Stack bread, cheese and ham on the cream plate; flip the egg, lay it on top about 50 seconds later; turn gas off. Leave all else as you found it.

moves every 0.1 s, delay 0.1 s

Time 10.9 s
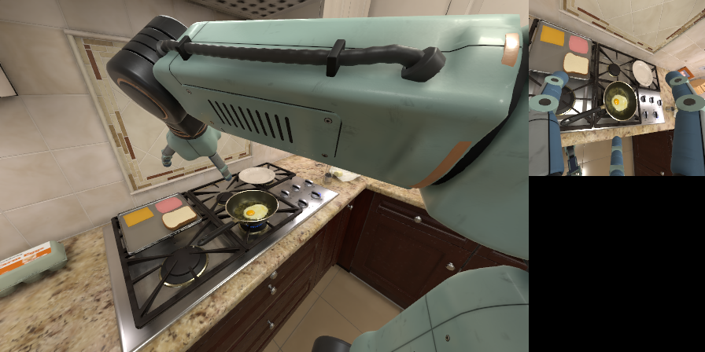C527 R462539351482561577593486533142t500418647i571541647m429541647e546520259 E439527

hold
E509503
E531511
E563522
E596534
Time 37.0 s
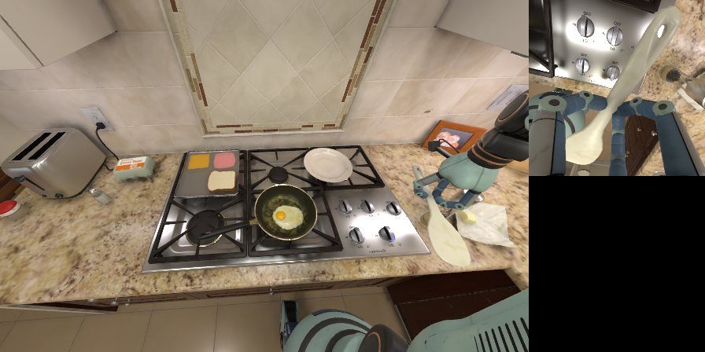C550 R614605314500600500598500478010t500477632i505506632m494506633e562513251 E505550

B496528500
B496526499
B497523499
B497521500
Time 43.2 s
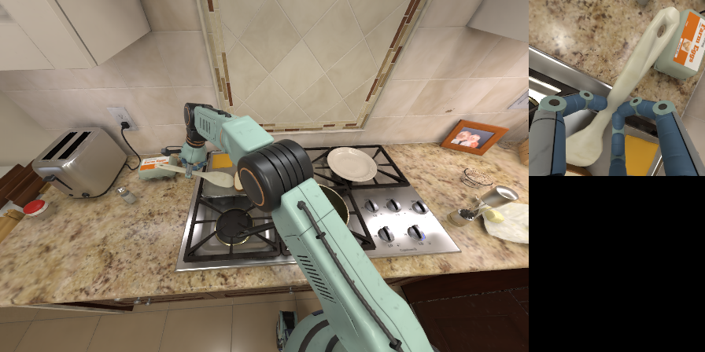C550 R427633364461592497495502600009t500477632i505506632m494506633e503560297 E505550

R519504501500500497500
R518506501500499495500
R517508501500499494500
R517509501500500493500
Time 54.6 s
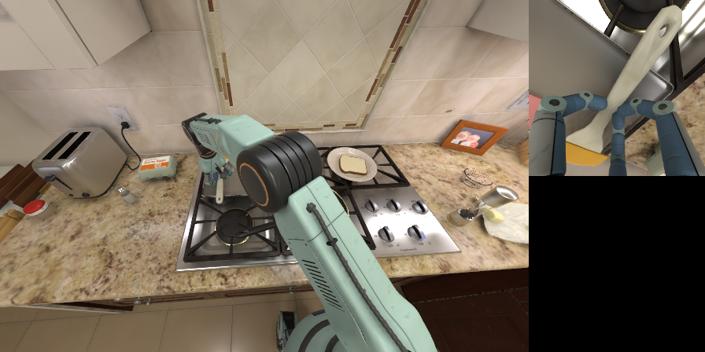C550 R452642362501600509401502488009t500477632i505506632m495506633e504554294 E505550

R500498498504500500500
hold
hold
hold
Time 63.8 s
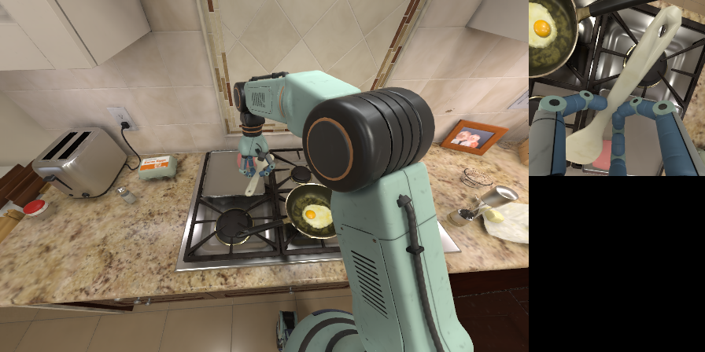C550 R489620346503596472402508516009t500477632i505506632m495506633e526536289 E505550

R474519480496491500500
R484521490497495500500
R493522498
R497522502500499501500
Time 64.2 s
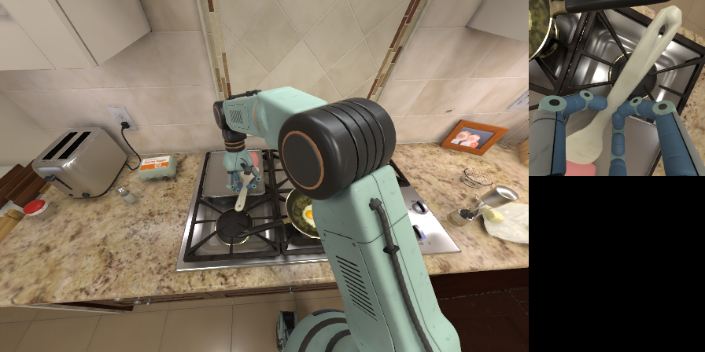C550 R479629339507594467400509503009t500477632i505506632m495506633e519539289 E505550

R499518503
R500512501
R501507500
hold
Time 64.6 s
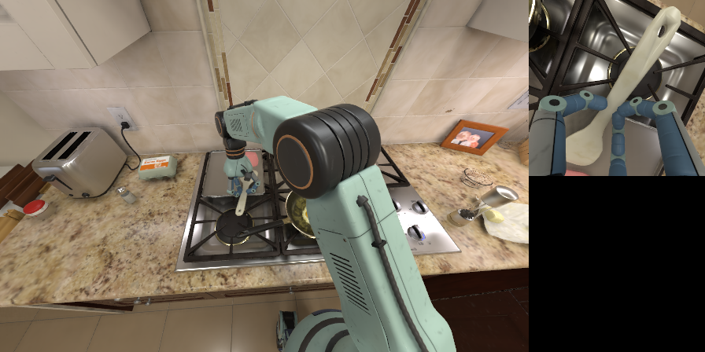C550 R479636339507594468400508503009t500477632i505506632m495506633e517542292 E505550

hold
R500500500
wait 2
R500501507
R500501514499501499500
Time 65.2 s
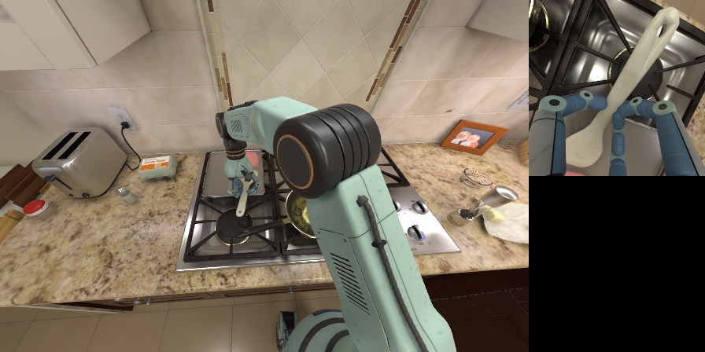C550 R479636340507594468400508503009t500477633i505506632m495506633e517542292 E505550

R500502517
R499502518500500500500
R500502518502498501500
R501504517503497501500
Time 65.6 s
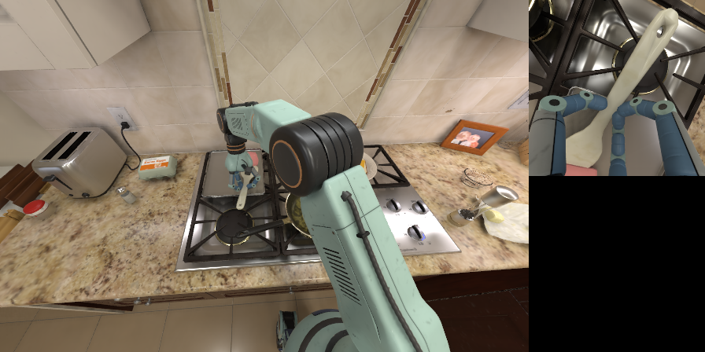C550 R479636347507594468400509503009t500477633i505506632m494506633e516548296 E505550

R502506517504496501500
R502507517505495502500
R502507517505495502500
R503507517505495502500
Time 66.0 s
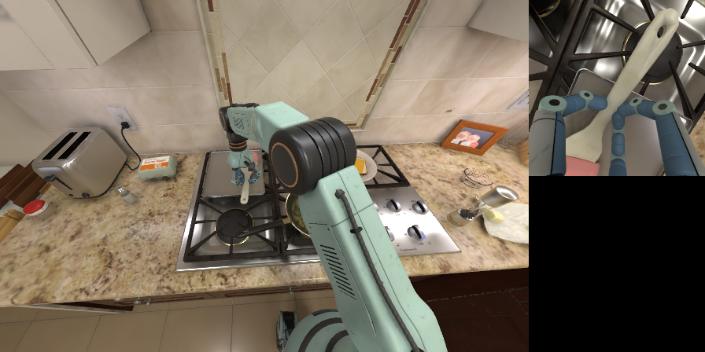C550 R479639355507596474400506497009t500477633i505506632m494506633e516551299 E505550

R503507517505495502500
R503506516505495502500
R502506511508496502500
R502506506511498502500
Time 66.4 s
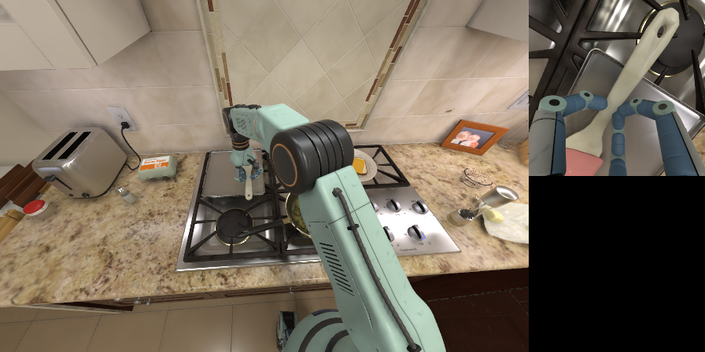C550 R481642362506598483401504490009t500477633i505506632m495506633e516553300 E505550

R502503500514499502500
R502500495516500502500
R501494492517500502500
R501491492516500502500
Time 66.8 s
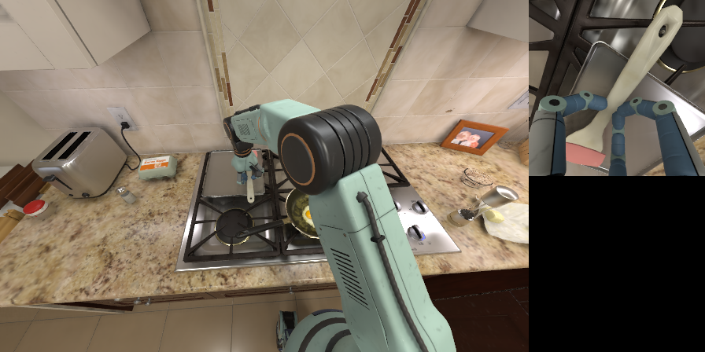C550 R481643362503600504401503489009t500477633i505506632m495506633e519543294 E505550

R500493495510500501500
hold
hold
R500500500500500500500
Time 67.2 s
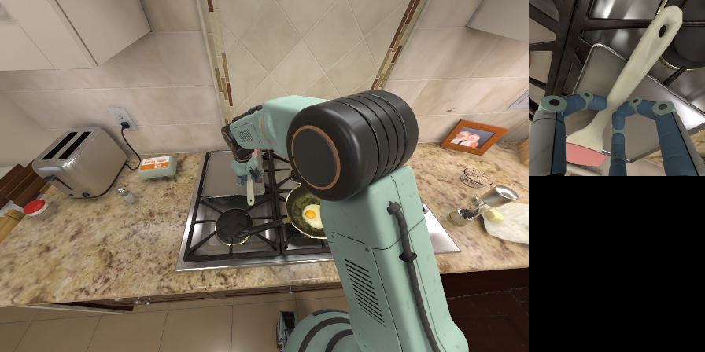C550 R481641361501599516401503490009t500477633i505506632m495506633e521536287 E505550

hold
hold
hold
hold
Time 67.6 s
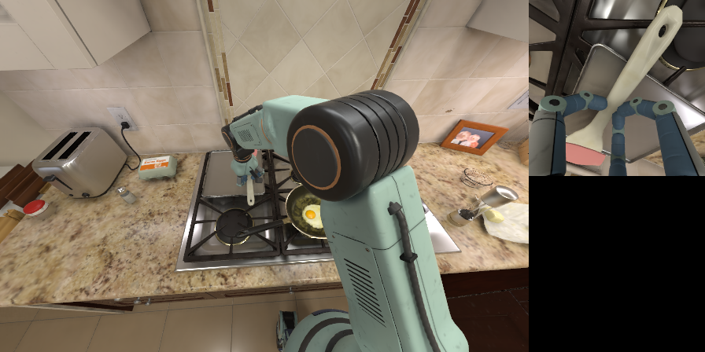C550 R481641361501599516401503490009t500477633i505506632m495506633e521536287 E505550

hold
hold
R500500500
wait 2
R501500499500501500500
R501499499500503500500
R503498498501507500500
R504497497501510500500
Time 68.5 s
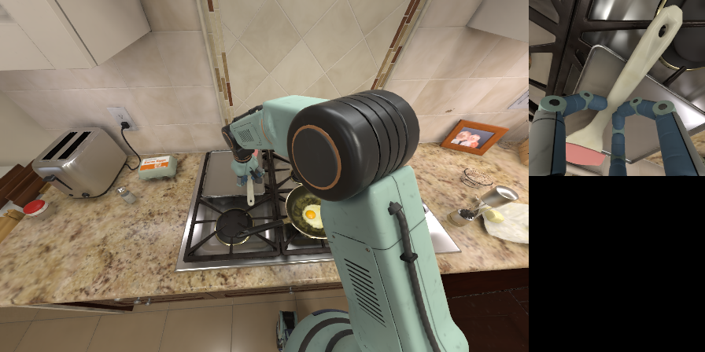C550 R482641360502599516400503492009t500477633i505506632m495506633e521535287 E505550

R505495496500513500500
R506494497500516500500
R508494499500519500500
R510493501500522499500
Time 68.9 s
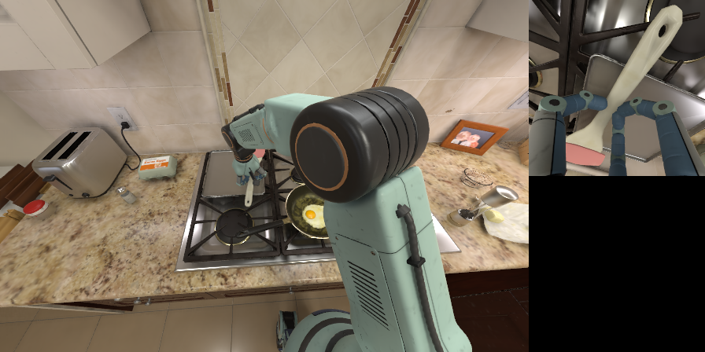C550 R484639359504599516401503510009t500477633i505506632m495506633e522534285 E505550

R511493504500523499500
R512493506500522500500
R513493508500522500500
R515493511500523500500
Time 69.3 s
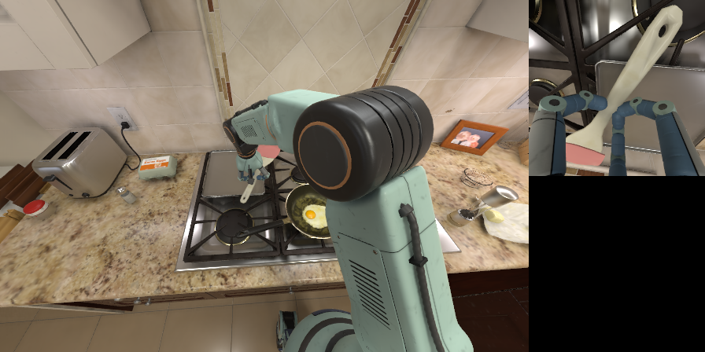C550 R489636360509599513409503542009t500477633i505506632m495506633e523534286 E505550

R516493514500522499500
R518493516500522499500
R520494518501522500500
R522493520501522500500
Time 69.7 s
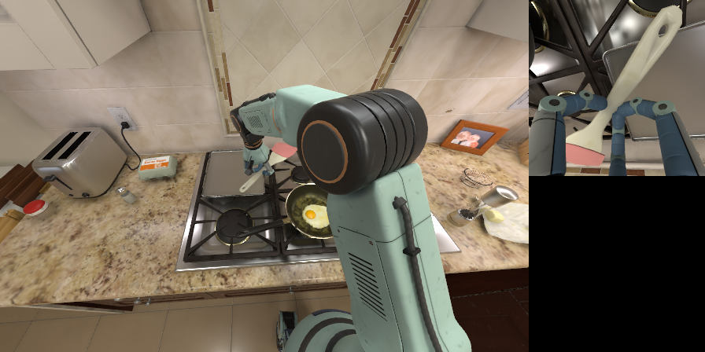C550 R496633366514599509429503570009t500477633i505506632m495506633e524536289 E505550

R526494521500522500500
R528496521499522500500
R532496522499521501500
R535497522500520502500
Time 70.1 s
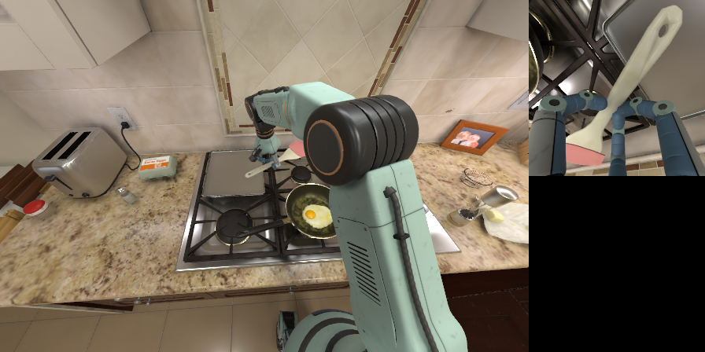C550 R507630375515599504456503590009t500477633i505506632m495506633e528541295 E505550

R539499522500520502500
R542500523499521503500
R545500523500520503500
R548500524500520503500
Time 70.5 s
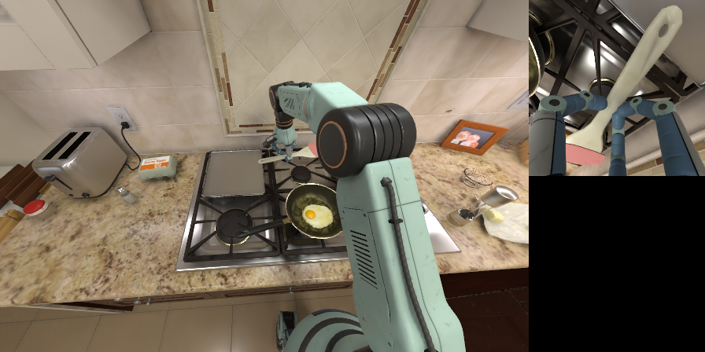C550 R523630384512599499486503599009t500477633i505506632m495506633e535547303 E505550

R549499523500520503500
R551500522501520503500
R552499521501519504500
R552497519501518505500
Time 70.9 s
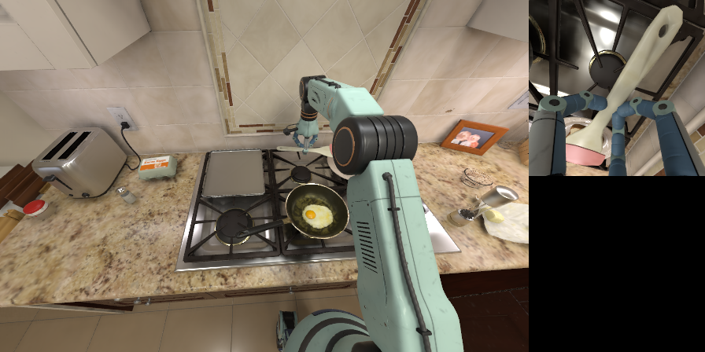C550 R545630394506600496516503599009t500477632i505506632m495506633e546556310 E505550

R542492514503513509500
R532486509505510513500
R522481502507506518500
R515479498509502521500
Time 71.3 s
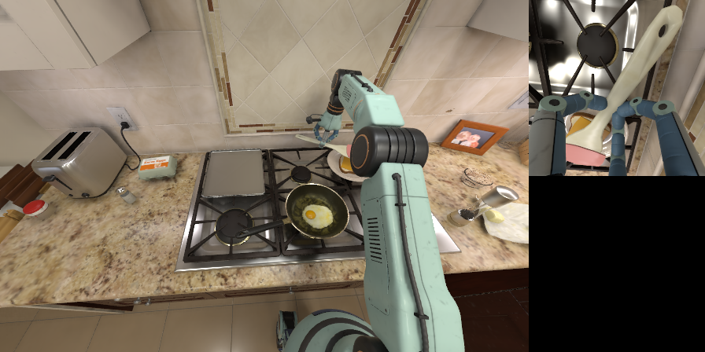C550 R563626400491600500537503593009t500477632i505506632m495506633e559563313 E505550

R514477496510501522500
R516478494509501523500
R518481493509500523500
R520483493510500523500
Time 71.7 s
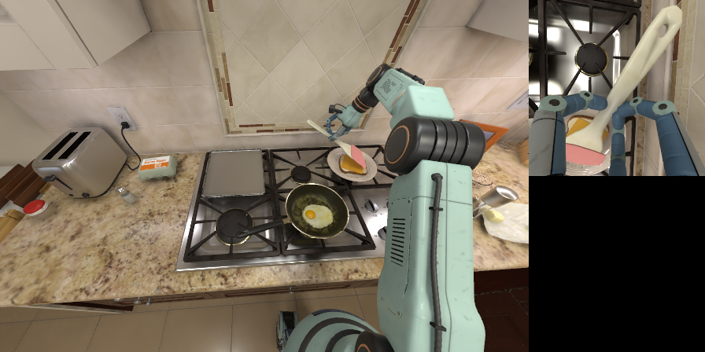C550 R569617399460590513538503592009t500477633i505506632m495506633e571554307 E505550

R523482492510501523500
R525482491510501523500
R528483490510501524500
R529484488510501524500
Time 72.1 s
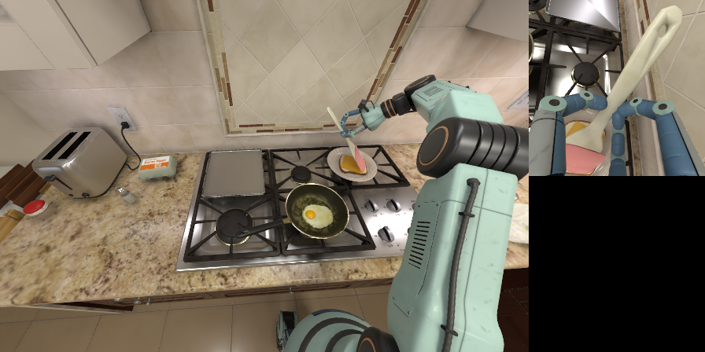C550 R578609396432569526538502593009t500477633i505506632m495506633e583553302 E505550

R532486487511501525500
R533488486511501524500
R531492487510501522500
R527495488509501521500
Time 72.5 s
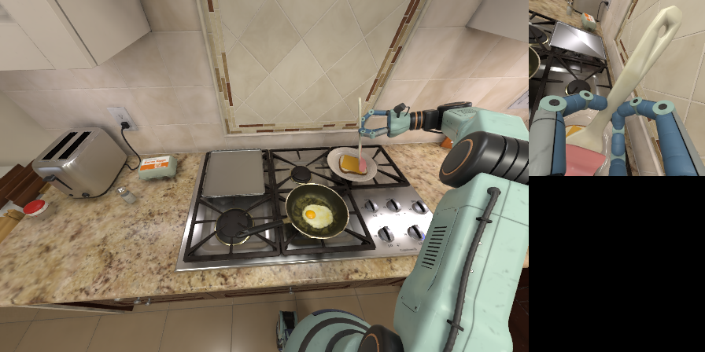C550 R590601390414536536539501592009t500477633i505506632m495506633e596559299 E505550

R518499492508501518500
R507501497506500513500
R496501502503500507500
R487501506501500503500
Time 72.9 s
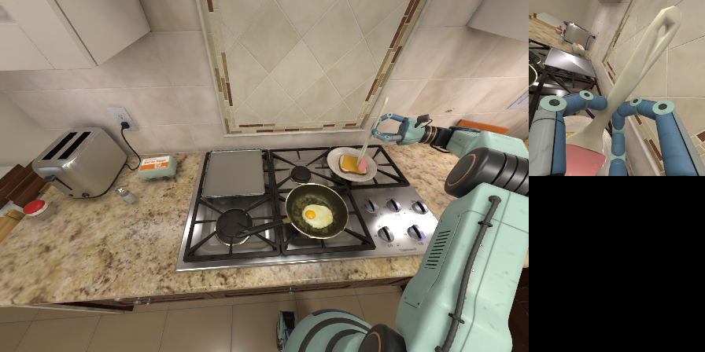C550 R598599387408509539539500592009t500477633i505506632m495506633e603567298 E505550

R483500507
R481501508
R480500509499500498500
R477498511498500496500
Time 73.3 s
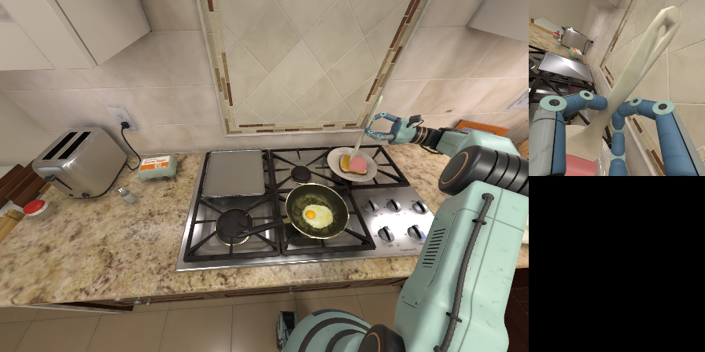C550 R592600390408506539539500592009t500477633i505506632m495506633e600566300 E505550

R472495512496500492500
R466494514494499488500
R461494516492499483500
R458495518490499479500
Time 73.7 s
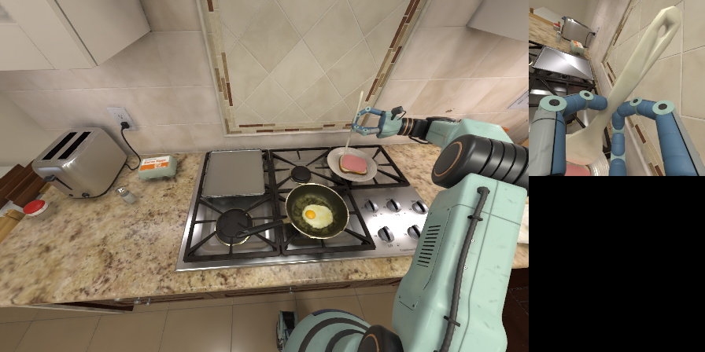C550 R580598395409518538539501592009t500477633i505506632m495506633e593560301 E505550

R458496517490499478500
R463499515491499480500
R470501513493500483500
R477503510494500486500
